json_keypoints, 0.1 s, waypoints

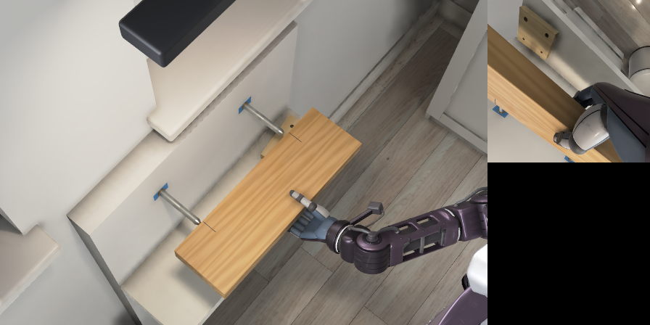R 464 -118 243, 98 0 20, 20 4 -98, 29, tips 13 21 104, 19 62 105, 4 63 105, -11 63 102, -24 61 92. Base. Camera 189 351 1569, 27 -32 -91, -76 -65 0
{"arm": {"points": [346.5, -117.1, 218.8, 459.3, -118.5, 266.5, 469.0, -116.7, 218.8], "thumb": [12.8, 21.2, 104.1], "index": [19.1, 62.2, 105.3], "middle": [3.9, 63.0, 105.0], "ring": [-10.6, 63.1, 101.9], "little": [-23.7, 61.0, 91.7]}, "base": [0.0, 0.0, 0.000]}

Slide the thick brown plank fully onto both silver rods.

{"arm": {"points": [348.4, -116.9, 218.9, 462.1, -118.6, 260.9, 469.3, -117.0, 227.5], "thumb": [19.7, 59.3, 85.0], "index": [17.3, 37.3, 97.1], "middle": [4.1, 48.5, 100.7], "ring": [-10.1, 55.0, 100.5], "little": [-24.8, 57.1, 91.6]}, "base": [-0.1, -0.1, 0.000]}
